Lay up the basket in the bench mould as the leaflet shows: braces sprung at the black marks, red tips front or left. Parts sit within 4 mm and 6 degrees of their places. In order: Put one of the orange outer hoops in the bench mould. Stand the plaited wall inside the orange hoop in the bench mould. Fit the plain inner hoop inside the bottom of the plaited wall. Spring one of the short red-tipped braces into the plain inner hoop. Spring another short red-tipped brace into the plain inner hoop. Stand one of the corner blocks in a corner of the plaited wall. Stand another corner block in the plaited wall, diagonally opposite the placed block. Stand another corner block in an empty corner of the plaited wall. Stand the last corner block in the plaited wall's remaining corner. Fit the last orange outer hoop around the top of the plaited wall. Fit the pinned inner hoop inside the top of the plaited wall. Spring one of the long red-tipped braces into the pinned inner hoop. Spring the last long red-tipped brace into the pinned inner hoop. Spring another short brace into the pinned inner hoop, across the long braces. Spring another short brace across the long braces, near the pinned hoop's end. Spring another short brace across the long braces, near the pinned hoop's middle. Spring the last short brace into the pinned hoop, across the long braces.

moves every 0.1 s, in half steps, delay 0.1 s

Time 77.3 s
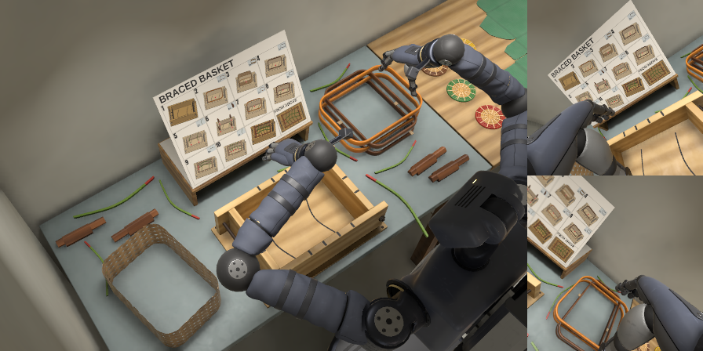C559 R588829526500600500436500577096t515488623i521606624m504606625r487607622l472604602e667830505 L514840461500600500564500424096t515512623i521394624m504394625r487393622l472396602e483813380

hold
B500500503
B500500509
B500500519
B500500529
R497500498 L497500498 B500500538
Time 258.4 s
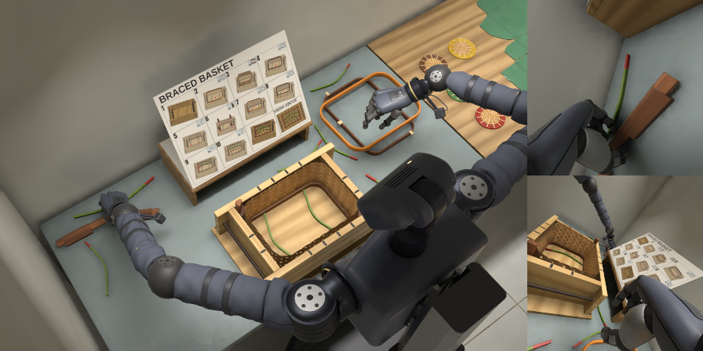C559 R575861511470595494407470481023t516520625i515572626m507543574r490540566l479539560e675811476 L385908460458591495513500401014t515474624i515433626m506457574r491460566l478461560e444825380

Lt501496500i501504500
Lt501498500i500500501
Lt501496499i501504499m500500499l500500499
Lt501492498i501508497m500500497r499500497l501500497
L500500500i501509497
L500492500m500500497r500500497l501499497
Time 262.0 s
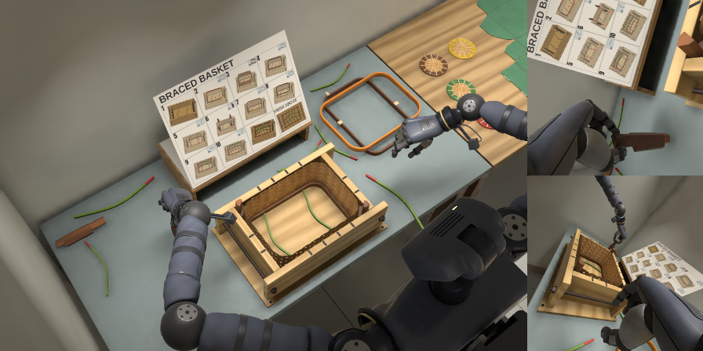C559 R593861486470595494407470481023t516520625i515572626m507543574r490540566l479539560e693811452 L436869440458591494513500401009t515471625i515438625m507456568r490458560l479460555e459798343

hold
L499502502
hold
hold
L508470495500508500500t501491498i502509498
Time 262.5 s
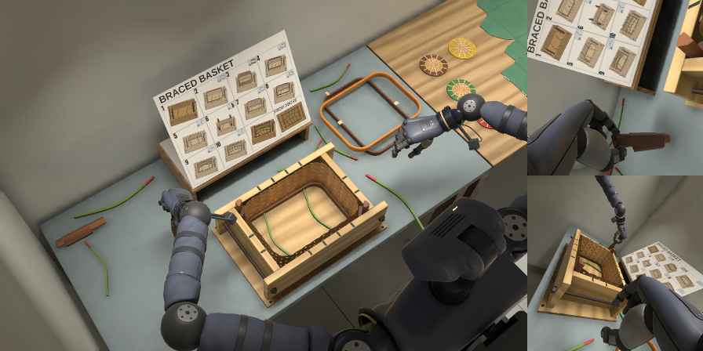C559 R593861486470595494407470481023t516520625i515572626m507543574r490540566l479539560e693811452 L436869440458591494513500401009t515471625i515438625m507456568r490458560l479460555e459798343

L514444492502518501500t501486496i502514496m500499498r500500499l500500499
L527428486502534501500t502482495i503517494m500500497r500499497l500499498
L541426478500546500500t501484495i502515494
L548426475500550500500t502483495i503517494m500500497l500499498
L552430476500552500500t502479493i503520492r500499498l500499498
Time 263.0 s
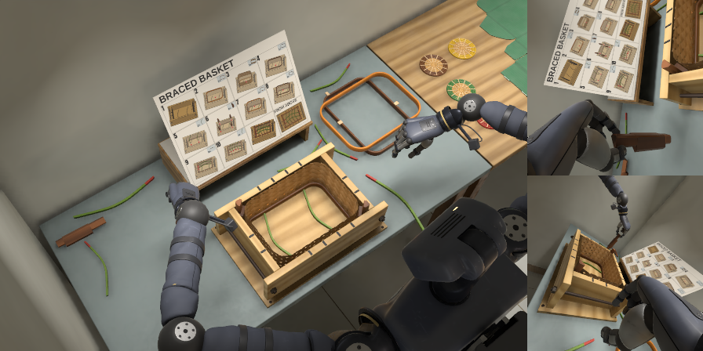C559 R593861486470595494407470481023t516520625i515572626m507543574r490540566l479539560e693811452 L443853437458590507486501401008t515470624i516439625m507456566r490458558l478459553e459793334

L555434475500552500500t503476491i504523491e503492453
L558438474500552500500t503473490i504526489m500499499e503496460
L563446470500552500500t503470488i504529487e502504466
L569456467501554498500t505468486i503532483e502506471
L573468465501554498500i503532484
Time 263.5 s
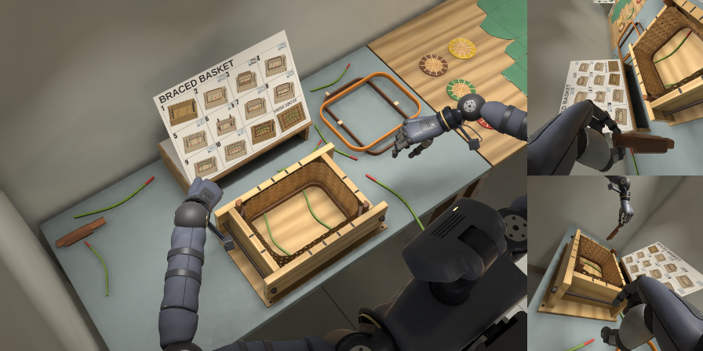C559 R593861486470595494407470481023t516520625i515572626m507543574r490540566l479539560e693811452 L459837431465590526442501419007t513469624i518439626m507455563r490457556l478458551e459792322

L577480465500552500500t507468486
L580492465498552499500i505531484
L580498465498552499500
L580502465499552497500
L580502465499554497500
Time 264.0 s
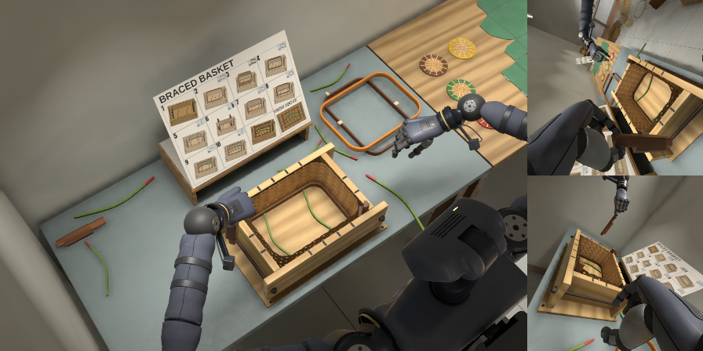C559 R593861486470595494407470481023t516520625i515572626m507543574r490540566l479539560e693811452 L481833423481589540411501455007t514469624i517439625m507455563r490457556l478458551e459795317

L580502465500554500500e498502511
L579502466500552500500e499494513
L579506466499552497500
L574512468499550497500
L550526479498538499500
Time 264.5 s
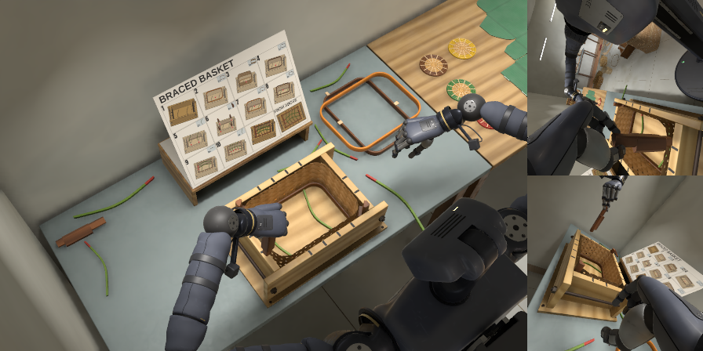C559 R593861486470595494407470481023t516520625i515572626m507543574r490540566l479539560e693811452 L503834414503589545400502502007t514469624i517439625m507455563r490457556l478458551e459796319

L525538490498524499500
L509528496t507471488i505529487r500500499
Lt506479493i502521492m500500499l500500499
L501500498500500500500t505485496i502514495
Lt502485495
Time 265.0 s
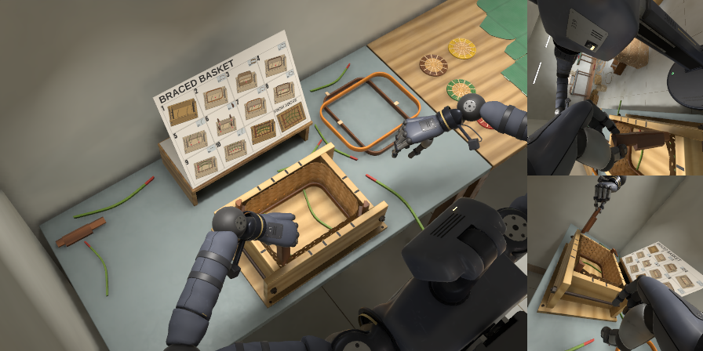C559 R593861486470595494407470481023t516520625i515572626m507543574r490540566l479539560e693811452 L508839412510589544401502517008t518470624i515439625m507455563r490457556l478458551e458799323

Ll502502502
Lt500485495
Ll502502503
Ll501502503
hold
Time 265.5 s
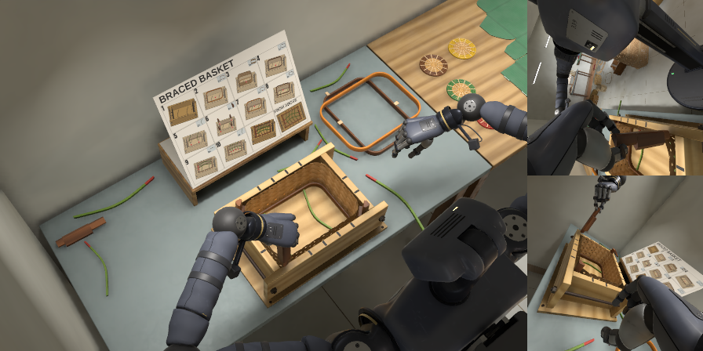C559 R593861486470595494407470481023t516520625i515572626m507543574r490540566l479539560e693811452 L508839412510589544401502517008t518470624i515438625m507455562r490457556l479461553e458799323

hold
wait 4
L500500500503504502500
L498500499507512507500
L499504502509514508500
L501508503
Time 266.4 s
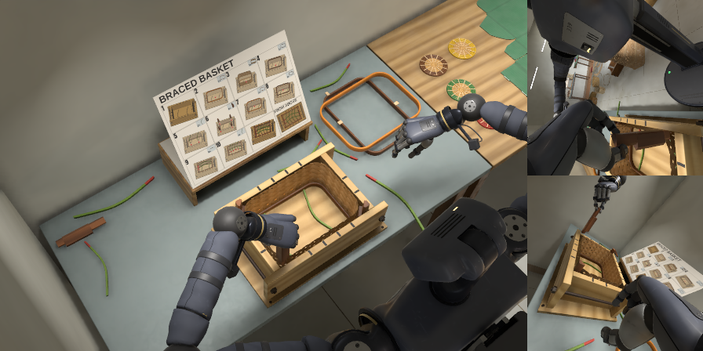C559 R593861486470595494407470481023t516520625i515572626m507543574r490540566l479539560e693811452 L508839412509588547402499522008t518470624i515438625m507455562r490457556l479462554e458799323

L501510503
L501510503
L501512503503500499500
L501512503
L501510503
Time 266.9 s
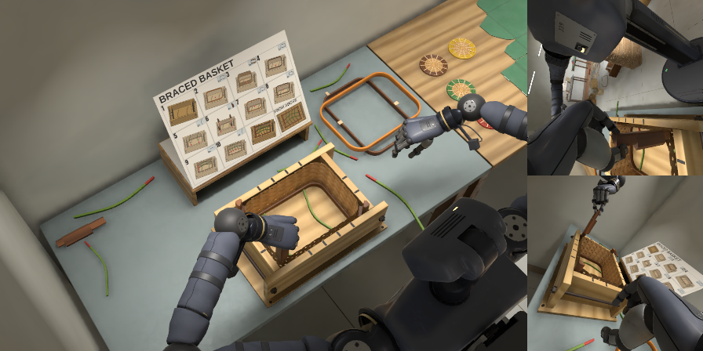C559 R593861486470595494407470481023t516520625i515572626m507543574r490540566l479539560e693811452 L508842413509587549403497524008t518470624i515438625m507455562r490457556l479462554e458800324

L501510503e501494503
L500510500
L501508498495500501500
L499510497490500501500
L498508496490500501500
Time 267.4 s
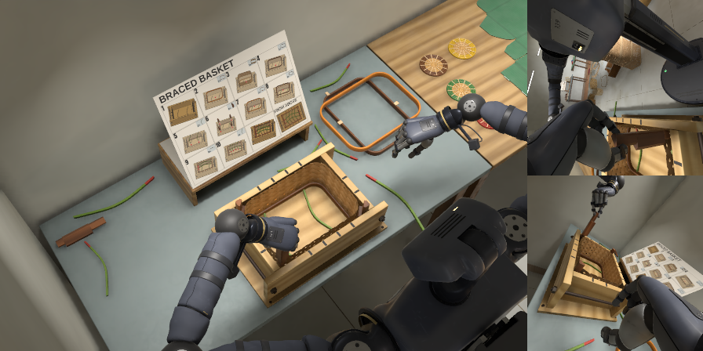C559 R593861486470595494407470481023t516520625i515572626m507543574r490540566l479539560e693811452 L508845413509588546403497524008t518470624i515438625m507455562r490457556l479462554e458799325

L499510497492500502500
L501510498
L500510500503500499500
L500506500508500498500
L500506500508500498500
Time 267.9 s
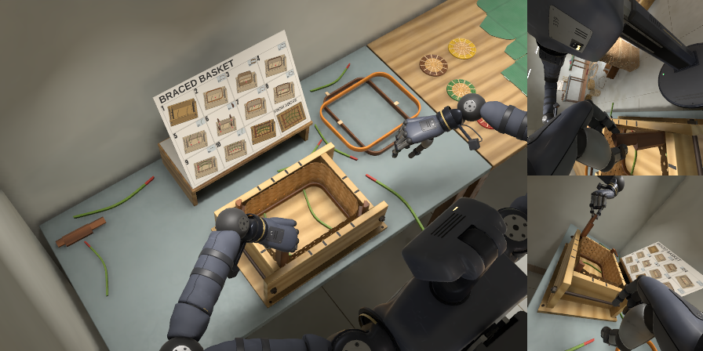C559 R593861486470595494407470481023t516520625i515572626m507543574r490540566l479539560e693811452 L508848413509589544403498524008t518470624i515438625m507455562r490457556l479462554e458800326

L500508500
L500510500
L500508500
hold
hold
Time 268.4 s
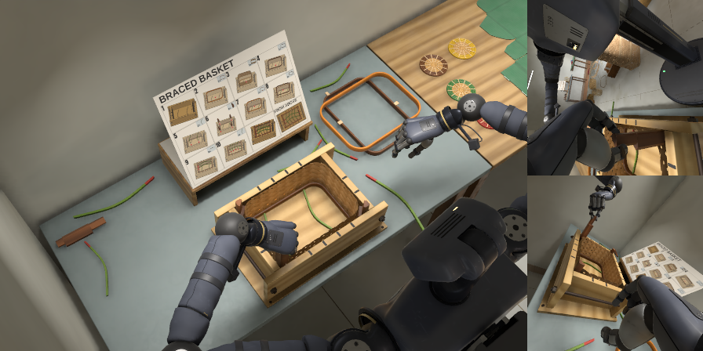C559 R593861486470595494407470481023t516520625i515572626m507543574r490540566l479539560e693811452 L508850413509588546403498524008t518470624i515438625m507455562r490457556l479462554e458801325

L499532497
L500566496
L499586497e498524503
L499584497
L499564497
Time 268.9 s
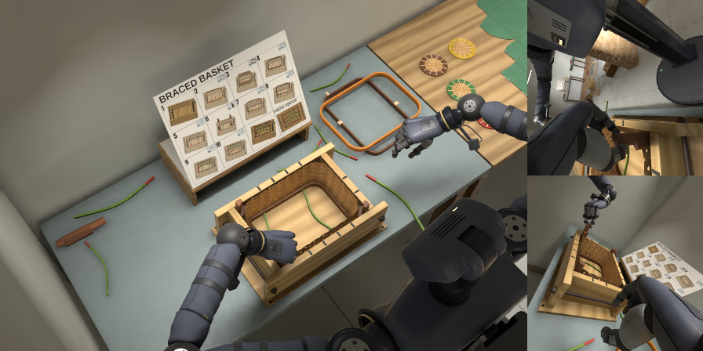C559 R593862486470595494407470481023t516520625i515572626m507543574r490540566l479539560e693811452 L508864412509588546403498524008t518470624i515438625m507455562r490457556l479462554e457805325

L501542498
L501524498
L501514498
L498506499
hold
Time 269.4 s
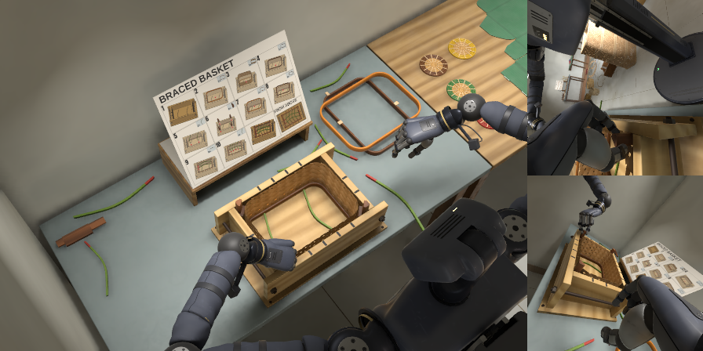C559 R593861486470595494407470481023t516520625i515572626m507543574r490540566l479539560e693811452 L508873412509588546403498524008t518470624i515438625m507455562r490457556l479462554e457810326

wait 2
Lt500492498i501508498
Lt501500500i500501500
Lt500502500i500499500
L500502500t500503500i500497500
Lt500503500i500496500
Lt499507500i500491500m500500502r500501502l500500501
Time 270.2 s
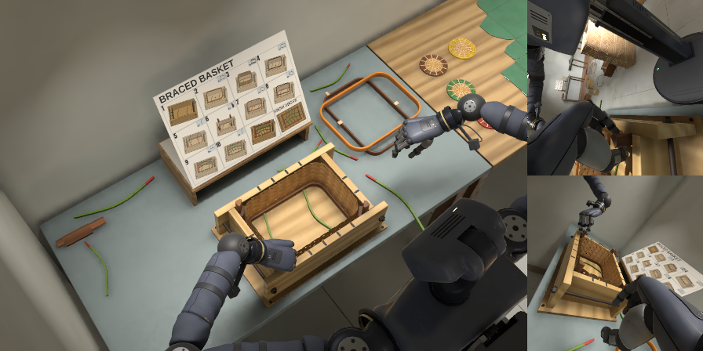C559 R593861486470595494407470481023t516520625i515572626m507543574r490540566l479539560e693811452 L508873412509588546403498524012t518473624i515436626m507455562r490457556l479462554e457810326

Lm500502507r500503503l500500503
Lt498505500m499501508r500502506
Lm499501507r500501504l500500503
Lm499500505l500499503
L500490500t499500500r500500502l500500501
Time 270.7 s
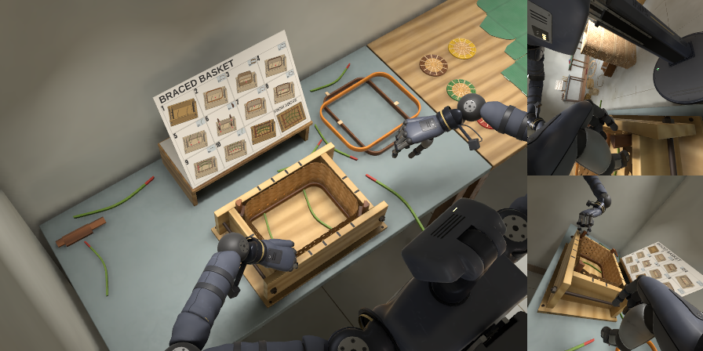C559 R593861486470595494407470481023t516520625i515572626m507543574r490540566l479539560e693811452 L508873412509588546403498524022t516479624i515427626m506457571r490459561l479462558e457810326

L500474500m500500502r500500502l500499501
L500456500m500500502r500500502
L500444500r500500502e501476494
L493446500497492501500r500500502
L476458502495476501500r500500502
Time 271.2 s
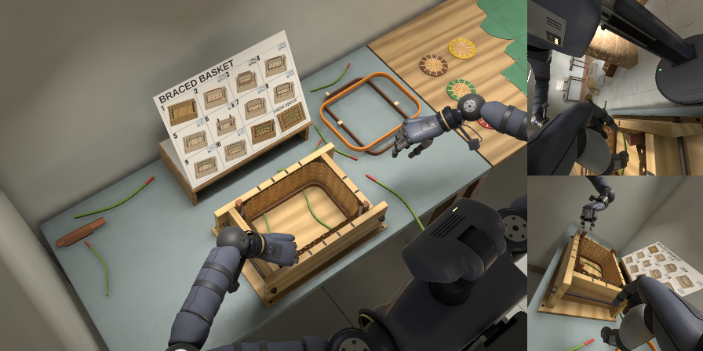C559 R593861486470595494407470481023t516520625i515572626m507543574r490540566l479539560e693811452 L508863412509588546403498523022t515479624i515427626m506457574r490460564l478461559e457807325

L453478504490460501500
L432498508490452501500
L422512509489450498500
L419518509490448496500e504500474
L419520509489448498500e503496476
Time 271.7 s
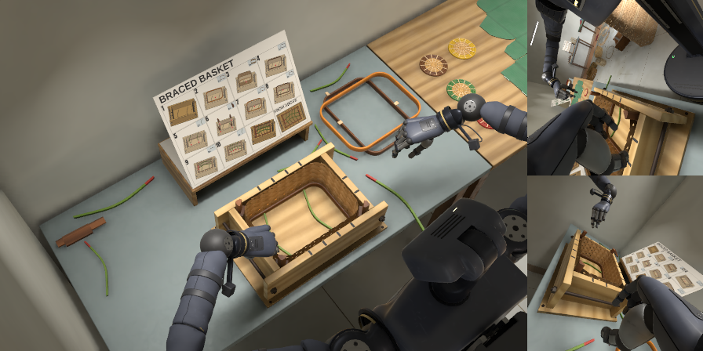C559 R593861486470595494407470481023t516520625i515572626m507543574r490540566l479539560e693811452 L492861413493592538401499484022t515479624i515427626m506457574r490460566l478461559e458805318

L419520509491450499500e503496488
L419522509490450496500
L419520509491448495500
L419522509491448495500
L419522509494448494500
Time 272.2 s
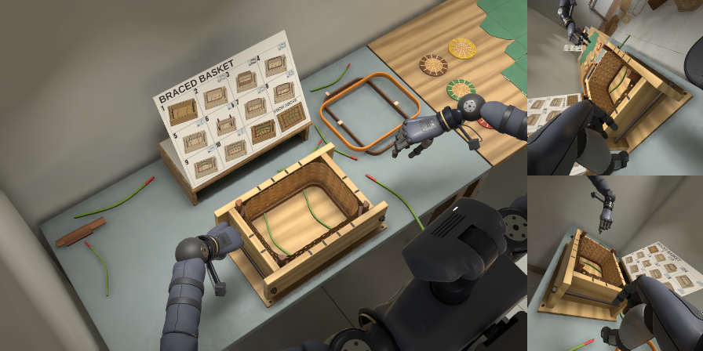C559 R593861486470595494407470481023t516520625i515572626m507543574r490540566l479539560e693811452 L469867415482596523420499440022t515479624i515427626m506457574r490460566l478461559e459804315

L419522509494450494500
L418522508494450494500e499492509
L418524511495450492500
L418522511496448491500
L418524508496448491500
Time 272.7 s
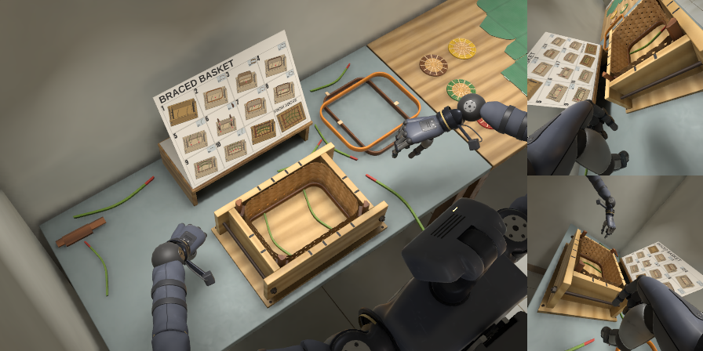C559 R593861486470595494407470481023t516520625i515572626m507543574r490540566l479539560e693811452 L447873416481598508456499410022t515479624i515427626m506457574r490460566l478461559e458804317

L416524507498448492500
L418524508498450492500
L418524508499450490500
L417524510501450491500e497502540
L418526508501448491500e498502541
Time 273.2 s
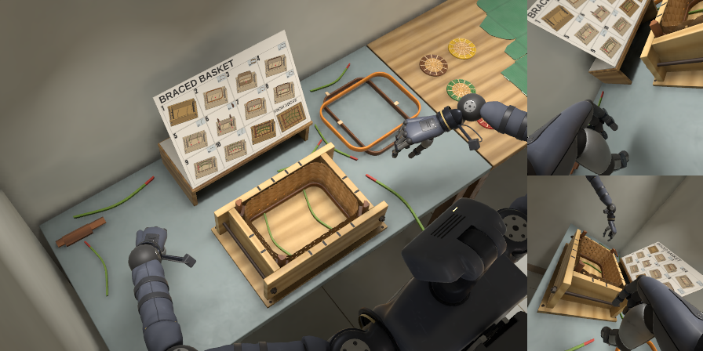C559 R593861486470595494407470481023t516520625i515572626m507543574r490540566l479539560e693811452 L425880418490599499502500400022t515479624i515427626m506457574r490460566l478461559e457806324

L419528507502448492500e498508546
L419530507502450492500e501512548
L430532507504454493500e501516548
L450536505504460493500
L473530502502472497500
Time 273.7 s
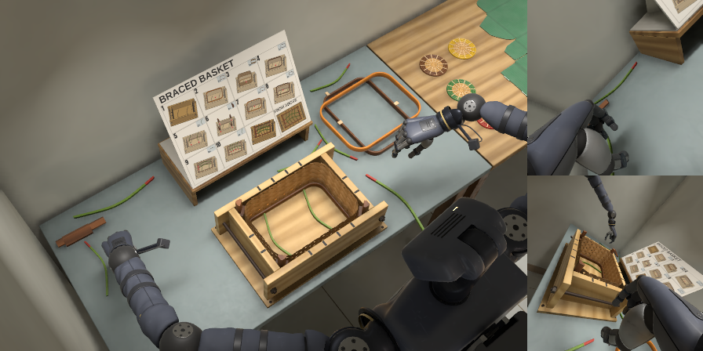C559 R593862486470595494407470481023t516520625i515572626m507543574r490540566l479539560e693811452 L405888419499600499546500411022t515479624i515427626m506457574r490459566l478461559e457808336

L490514501
L499502502502498501500
hold
hold
B504500500
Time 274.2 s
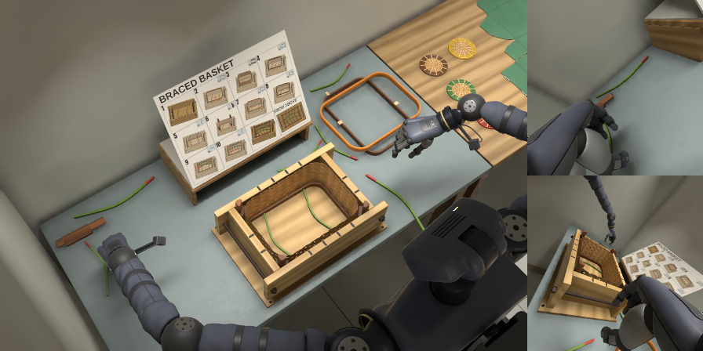C559 R593861486470595494407470481023t516520625i515572626m507543574r490540566l479539560e693811452 L403890420500600500553500415022t515479624i515427626m506457574r490459566l478461559e457810340

B514500500
B528500500
B542500500
B552500500
B558500500
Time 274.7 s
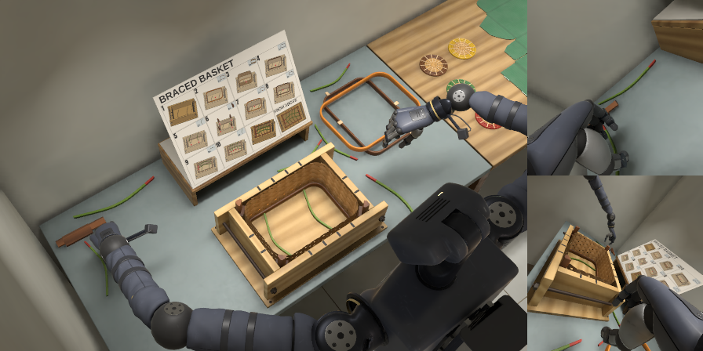C559 R585861497470595494407469481023t516520625i515572626m507543574r490540566l479539560e687811460 L395890430499600501553501415022t515479624i515427626m506457574r490459566l478461559e451810348

B559500500
B555500500
B546500500
B534500499
B520500499
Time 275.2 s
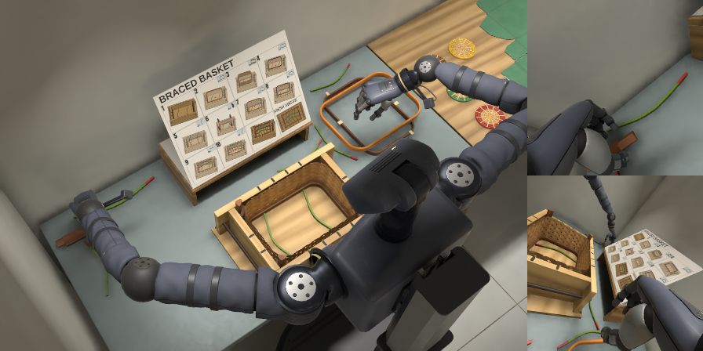C559 R568862520470595494407470481023t516520625i515572626m507543574r490540566l479539560e669811484 L377891454500600500553500415022t515479624i515427626m506457574r490459566l478461559e433810372

hold
hold
hold
hold
hold
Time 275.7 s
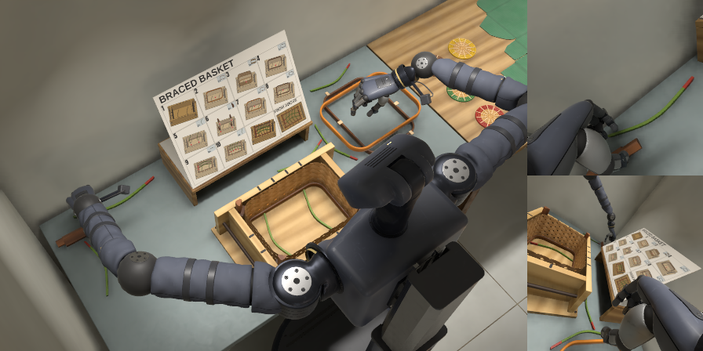C559 R567861522470595494407469481023t516520625i515572626m507543574r490540566l479539560e666811488 L376890456500600500553501415022t515479624i515427626m506457574r490459566l478461559e430810376

hold
hold
hold
hold
hold
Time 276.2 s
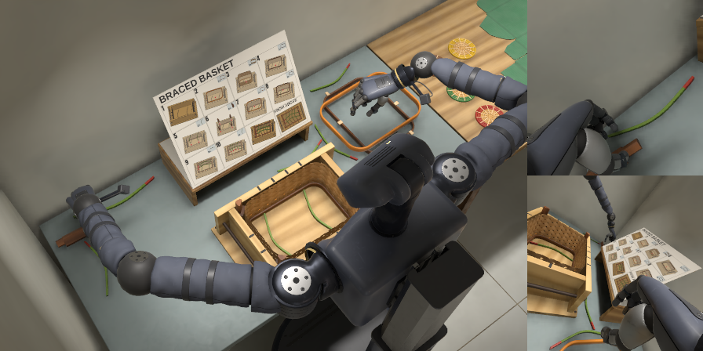C559 R567861522470595494407470481023t516520625i515572626m507543574r490540566l479539560e666811488 L376890456500600500553500415022t515479624i515427626m506457574r490459566l478461559e430810376

L499528502500498500500
L499554502500496500500
L500568500
L498564499500498500500
L500552500
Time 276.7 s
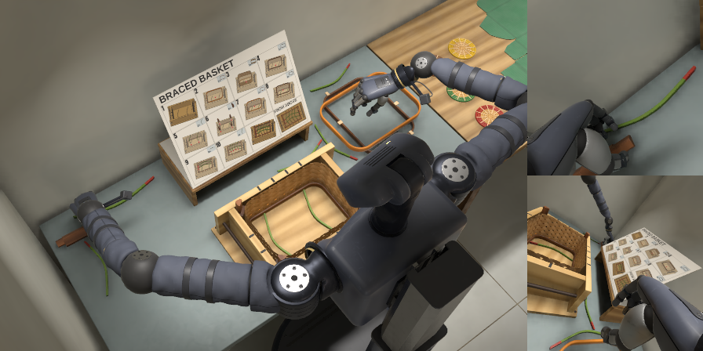C559 R567861522470595494407470481023t516520625i515572626m507543574r490540566l479539560e666811488 L376902456500600500555500416022t515479624i515427626m506457574r490459566l478461559e431816379

L500538500
L500520500
hold
hold
Lt500496500i500505500
Lt500495500
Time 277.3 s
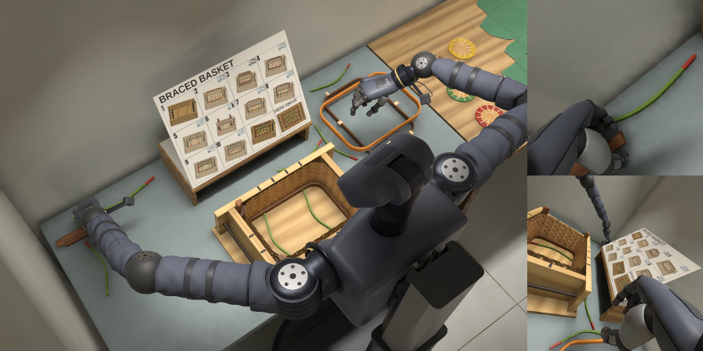C559 R567861522470595494407470481023t516520625i515572626m507543574r490540566l479539560e666811488 L376908456500600500555501416022t515479624i515427626m506457574r490460566l478461559e432822381

Li500506500
Lt500496500i500507500
Lt500496500i500507500
Lt500496500i500507499
Lt500496500i501508499
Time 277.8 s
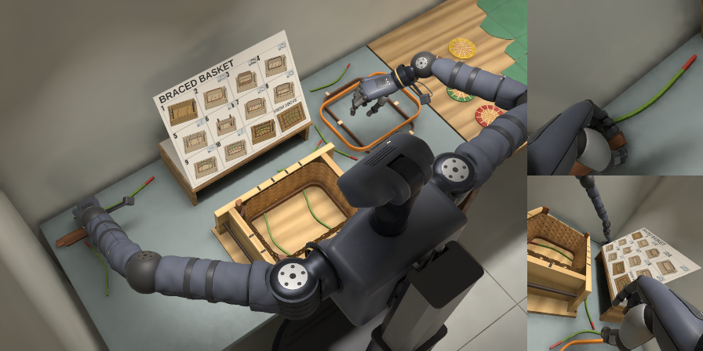C559 R567861522470595494407470481023t516520625i515572626m507543574r490540566l479539560e666811488 L376908457499600501555501416013t515473624i515433626m506457574r490460566l478461559e432822381

Lt500496500i501507499
Lt500499499i500503499
Lt500495498i500506498m500500498r500500499l501500499
L501502498t500492497i501509497m500500497r500500497l501500497
L501492498m500500497
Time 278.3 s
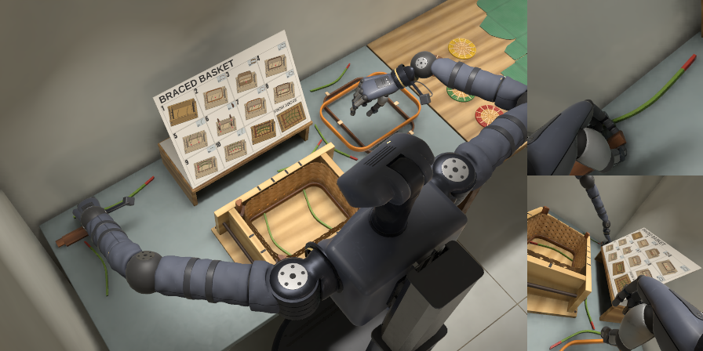C559 R567861522470595494407470481023t516520625i515572626m507543574r490540566l479539560e666811488 L376908456500600500555501416009t515471624i515437625m506457573r490460565l479461559e432822381

L501478498m500500497r500500497
L499454502m500500497r500500497l501500498e495460492
L500434500m500500497l501499498
L500418500t501492499m500500497r500500497l500499498
L500414500m500500497r500500497l500500498e494460471
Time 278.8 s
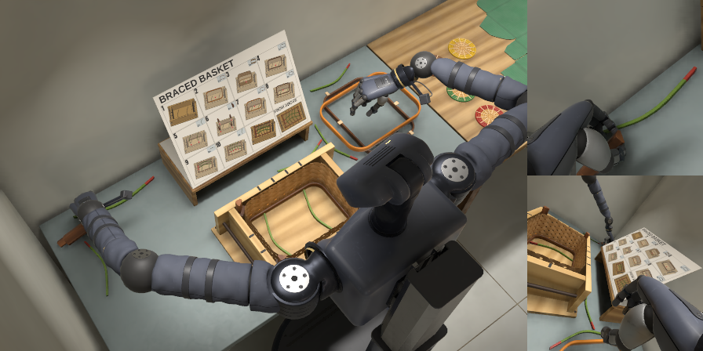C559 R567862522470595494407470481023t516520625i515572626m507543574r490540566l479539560e666811488 L376897456500600500555500416004t515468623i516441624m506457569r490460561l479460555e431815379

L500416500m500500497l500500498
L498422499t500498500i500502500m500500497r500499498l500499498
L500432500t499503502i499495503m500500508r500500508l500501506
L500454500t499500502i499497503
L500480500t500499501i500500501l500501506
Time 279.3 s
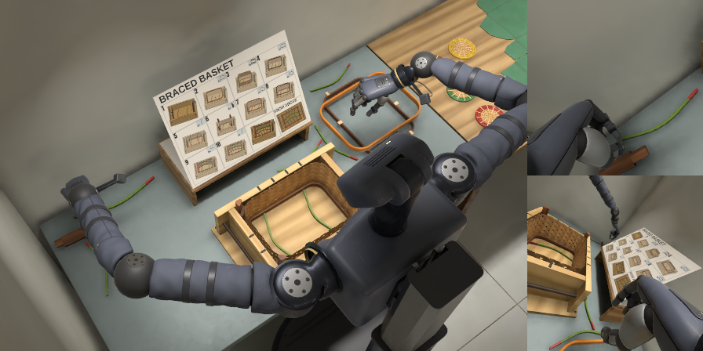C559 R567861522470595494407470481023t516520625i515572626m507543574r490540566l479539560e666811488 L376877456500600500555501417000t515464624i516443625m506457570r491460562l479461556e430805373

Lt500495500i501505500
Lt500494500i501506500
L500500500t500506500i499494500
Lt500517500i498481500
Lt500519500i498480500
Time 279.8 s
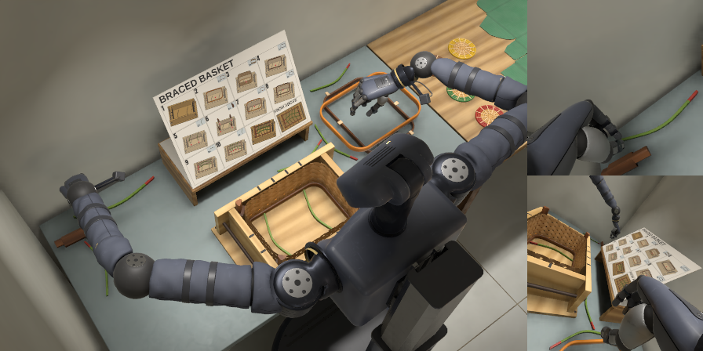C559 R567861522470595494407470481023t516520625i515572626m507543574r490540566l479539560e666811488 L376876456500600500555500416000t515463625i516444626m506457574r490460566l479461559e430804372

Li500487500
hold
hold
hold
Li499500500
L501510498
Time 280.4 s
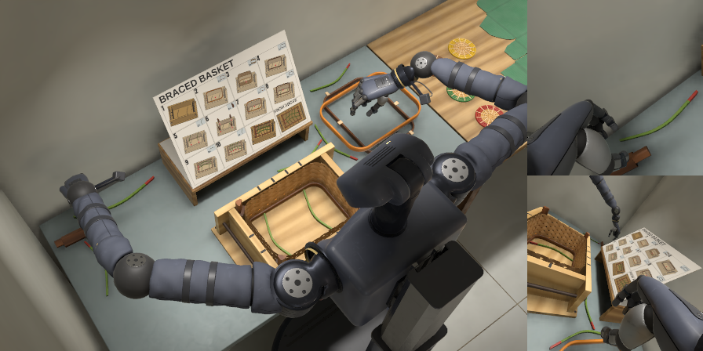C559 R567861522470595494407470481023t516520625i515572626m507543574r490540566l479539560e666811488 L376876456500600500555500416023t515479625i516427626m506456574r490460566l479461559e430804372

L498540496
L496570495500502500500
L496588495500504500500
L496592495500504500500
L497590493
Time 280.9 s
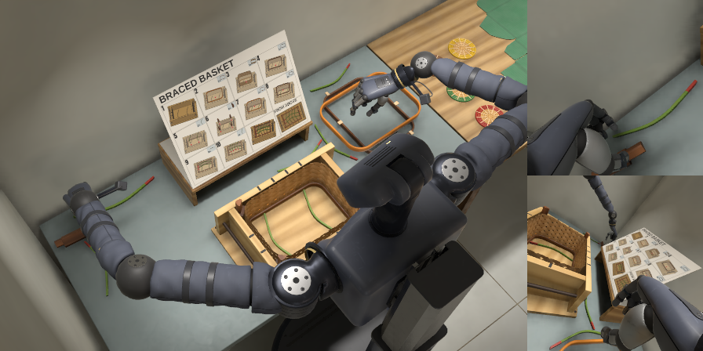C559 R567861522470595494407470481023t516520625i515572626m507543574r490540566l479539560e666811488 L375888455500600500554500416023t515480625i515427626m506456574r490460566l479461559e430811374

L499580495500502500500e507548523
L501562498
L500542500
L500522500
hold
